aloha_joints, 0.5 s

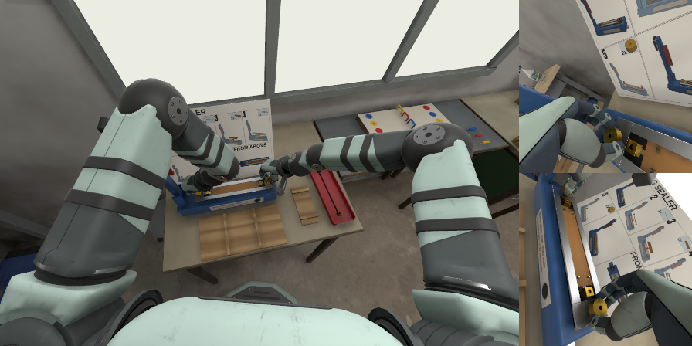R joints 97 15 46 90 14 8 -66, 520 -3 104, -1 0 -100, 63 78 0, 18, tips 12 25 104, 20 56 105, 5 55 105, -8 34 50. L joints 110 -6 18 102 53 -6 83, 454 240 105, -1 0 -100, -20 -98 0, 17, tips 13 -25 104, 20 -54 105, 5 -56 105, -8 -34 51. Torso joints 837. Base. Head 4 57. Camera 126 3 757, 54 4 -84, 7 -100 0
[1.928, -0.099, 0.321, 1.786, 0.920, -0.097, 1.450, 0.22, 0.013, -0.025, 0.104, 0.020, -0.054, 0.105, 0.005, -0.056, 0.105, -0.008, -0.034, 0.051, 1.698, 0.261, 0.801, 1.571, 0.243, 0.139, -1.155, 0.22, 0.012, 0.025, 0.104, 0.020, 0.056, 0.105, 0.005, 0.055, 0.105, -0.008, 0.034, 0.050, 0.837, 0.000, 0.000, 0.000, 0.069, 0.994]

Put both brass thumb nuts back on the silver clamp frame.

[2.028, -0.005, 0.078, 2.097, 0.384, 0.636, 0.548, 0.03, 0.013, -0.040, 0.099, 0.019, -0.048, 0.103, 0.005, -0.049, 0.103, -0.008, -0.035, 0.049, 1.561, 0.044, 1.101, 1.498, 1.086, 0.621, -0.013, 0.04, 0.014, 0.039, 0.100, 0.019, 0.047, 0.103, 0.005, 0.048, 0.102, -0.008, 0.034, 0.048, 0.838, 0.000, 0.000, -0.001, 0.069, 0.994]
